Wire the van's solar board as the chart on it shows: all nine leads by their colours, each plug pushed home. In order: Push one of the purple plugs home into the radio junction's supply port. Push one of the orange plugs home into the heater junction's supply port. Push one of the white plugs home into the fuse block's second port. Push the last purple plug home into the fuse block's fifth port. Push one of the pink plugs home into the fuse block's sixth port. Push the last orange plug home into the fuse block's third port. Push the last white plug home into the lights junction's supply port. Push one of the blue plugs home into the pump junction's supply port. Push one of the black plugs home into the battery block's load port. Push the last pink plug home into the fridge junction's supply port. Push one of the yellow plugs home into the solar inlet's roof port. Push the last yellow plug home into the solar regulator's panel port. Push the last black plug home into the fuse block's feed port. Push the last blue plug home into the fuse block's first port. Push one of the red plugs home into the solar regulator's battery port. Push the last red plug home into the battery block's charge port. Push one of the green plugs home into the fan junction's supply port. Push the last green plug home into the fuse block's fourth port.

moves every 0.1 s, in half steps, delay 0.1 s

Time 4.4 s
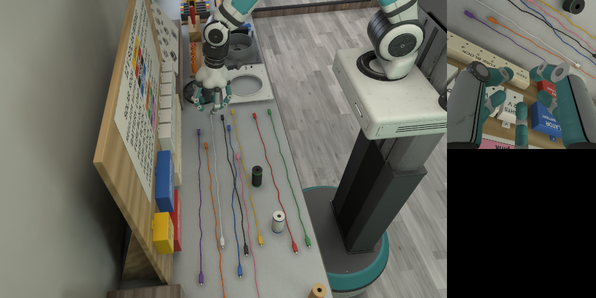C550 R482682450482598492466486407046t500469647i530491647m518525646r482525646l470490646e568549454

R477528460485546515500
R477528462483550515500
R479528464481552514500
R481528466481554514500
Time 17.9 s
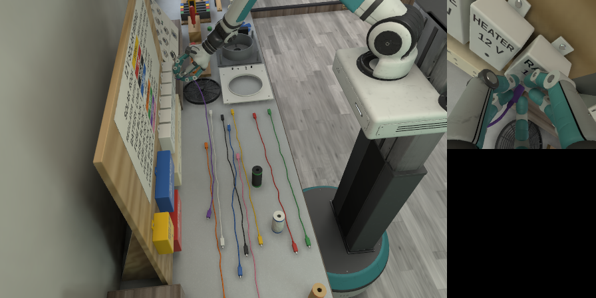C550 R449703523423562485501525597022t500481647i518494646m511515646r489516647l481493646e549583498

R496498498496508522500l510518492
R496498498496512528500
R496498500498512530500
R496498500498510524500r498479491l511519492
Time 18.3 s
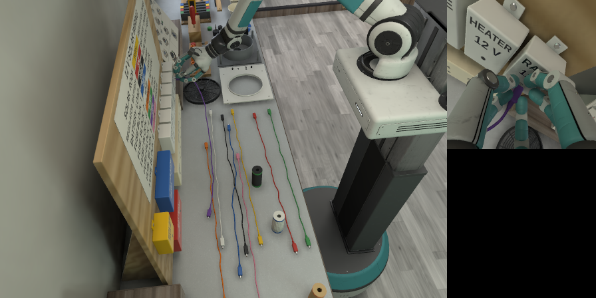C550 R449702523414550488503527596022t500481647i518494646m511515646r488516647l480493647e548585499

hold
R494496500501502506500l512519491
Rr499479491
hold
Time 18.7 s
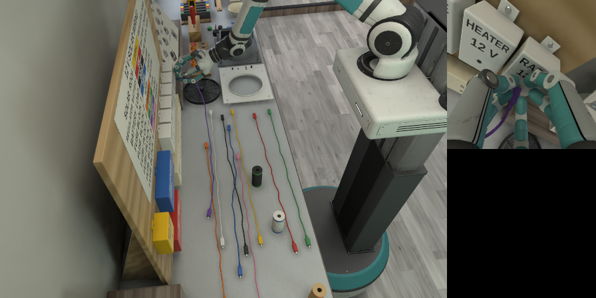C550 R449702523410542492504528596022t500481647i518494646m511515646r488516647l480493647e547588500

Rl513519490
R494496499t500503500i497501500m498497500r500494498l505506497
R496498500t500502499i498500499m498498499r502496498l505503498
Rt500500499i499500499m499499499
R498498500t500495500i504499500m502503500r499499499l500502499
Rt500491501i508497501m505508501r496504500l495501500
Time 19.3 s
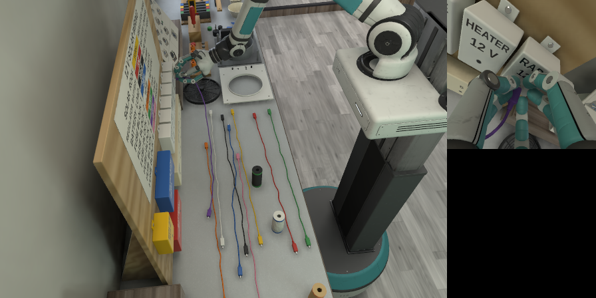C550 R449702523409541492504528596019t500483646i516495646m509513646r489517647l481492647e547588500

Rt500491501i509497501m506508501r495505500l493500500
Rr495505500l493500499
Ri505498501l494500500
Ri505498501r498501500l498500500
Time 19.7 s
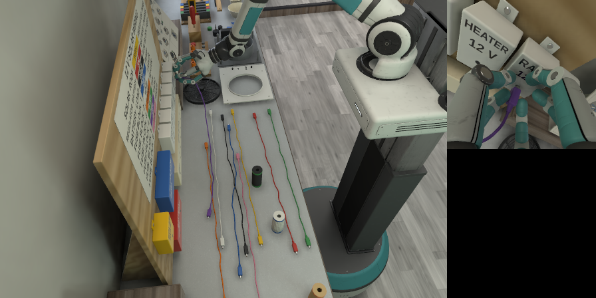C550 R449703523409541492504528596035t500474647i522493646m515521647r485521646l476492647e547588500

hold
R506498499i505499502l501500500
R514500499500500502500i505499502
R522504500500500504500r501500500
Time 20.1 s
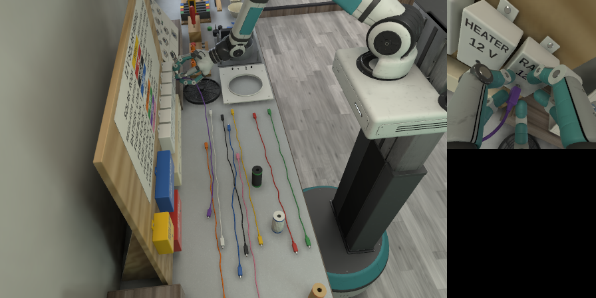C550 R449703523409541492504528596038t500473647i525491646m516522647r484522646l474492647e547588500

R528510500499500506500i499500500
R528512500499500506500t500504500i495501499m498497500r502498500l503501500
R522514500499500508500t500508500i491503499m496494500r504495500l506502500
R514512499499500508500t500510500i490503500m494492500r505492500l509503500
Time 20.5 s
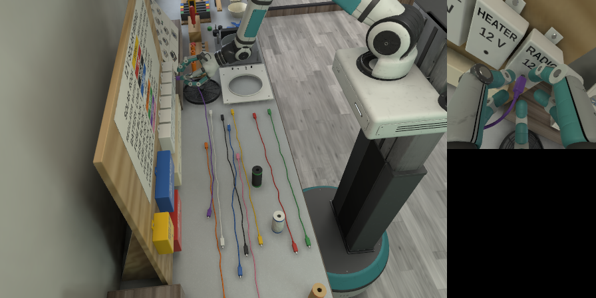C550 R454705524408537492503529596037t500473647i527491647m516521647r484522646l474492646e548590502

R508510499t500511500i489504500m493490500r506491500l511503500
R504506500t500506500i495502500m496495500r506492500l510503500
R502502500t500505500i494502500m496495500r503496500l505502500
R500498498t500502499i497501499m498497499r501498499l502501499
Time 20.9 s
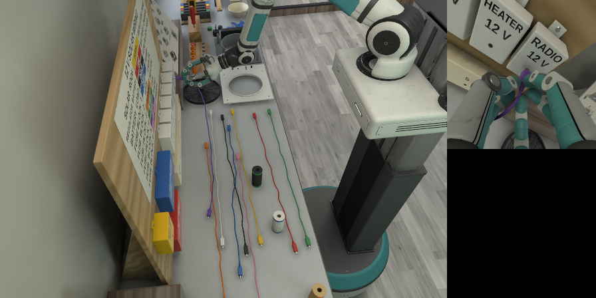C550 R456707524406534492502529596015t500485647i516495647m509512647r490513647l485495647e547593504

R498496498t500506497i492503496m495493496r504495496l506502496
R494494499t500501500i498500499m499498499r501500500l501500500
R488492499i499500501m500500501r501499501l501500501
R484492497i500500501m501501501
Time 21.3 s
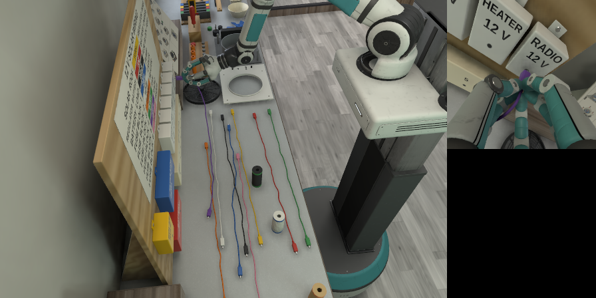C550 R455707524406534492502529596007t500489646i512496646m506509646r493510645l488497646e547593504

R480494496t500501499i497501498m499497498r502498498l503501498
R476498496t500503498i494502496m497495497r504495496l506501496
R474500496t500502499i496501497m499496498r502497497l504501497
R478500496m499495498
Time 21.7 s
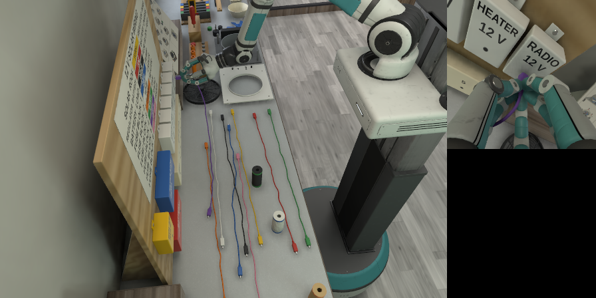C550 R453706524406534492502529596006t500490645i511496646m505510645r493510646l488497646e546593503

Rt500504498i494502497m498493497r504495496l507502496
R484500497t500505498i492503496m497491496r506494495l509503495
R490502497t500506497i491503495m496490495r507493495l510503494
R494502500t500503498i494502496m498493496r505495496l507502495
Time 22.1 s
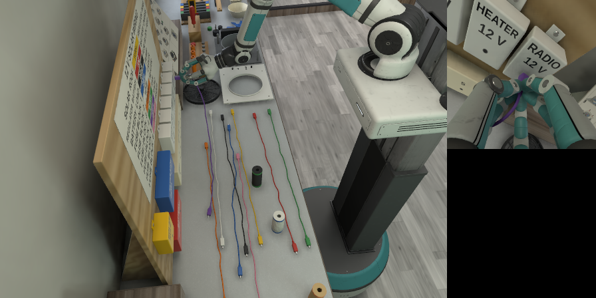C550 R453706524406534492502529596006t500490645i510497645m504510645r492509645l488496646e546593503

R496502500t500493500i504499499m504502499r499503499l497499498
R500502498t500485501i515495501m512512501r492513501l486496501
R502500498t500484501i518494501m514515502r490516501l482495501
R508492499500500498500t500484502i517494502m513515503r491513502l484495502
